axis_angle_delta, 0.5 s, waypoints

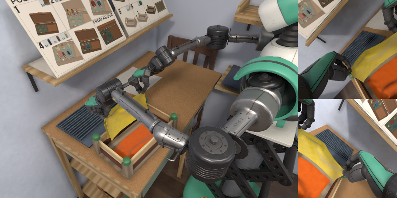R 488 228 1013, -1 0 -100, 100 7 -1, 0, tips 18 38 123, 23 51 124, 7 45 125, -10 43 56, -22 42 51. L 506 442 1016, -1 1 -100, -98 22 1, 0, tips 20 -47 122, 23 -61 124, 5 -45 123, -10 -43 56, -22 -41 51. Base. Camera 35 800 1585, 44 -62 -65, -81 -58 0

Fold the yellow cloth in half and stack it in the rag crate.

right position: 1.4 -0.2 -4.7; rotation: 0.64 -0.77 0.08 0.2; thumb: 0.0 1.7 -0.7; index: -0.1 -0.6 -0.3; middle: -0.2 -0.8 -0.5; ring: 0.0 0.0 0.0; little: 0.0 0.0 0.0
left position: 1.4 -0.2 -4.7; rotation: -0.62 -0.66 -0.42 0.1; thumb: -0.2 -1.2 -0.6; index: -0.1 0.6 -0.2; middle: 0.1 0.4 -0.3; ring: 0.0 0.0 0.0; little: 0.1 0.1 0.1
base: 0.0 0.0 0.0
